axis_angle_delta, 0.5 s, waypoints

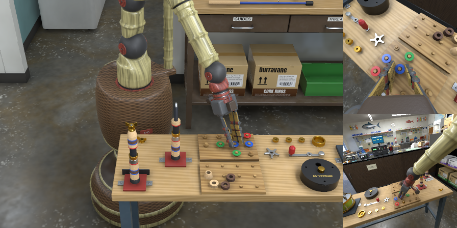R 612 235 41, 42 16 -89, 36 -93 0, 30. Base. Camera 1798 -462 1153, -76 28 -59, 34 94 0

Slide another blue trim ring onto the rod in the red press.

position: -0.6 -9.1 16.3; rotation: 0.00 0.02 -1.00 10.2; gripper: 2.1
base: 0.0 0.0 0.0
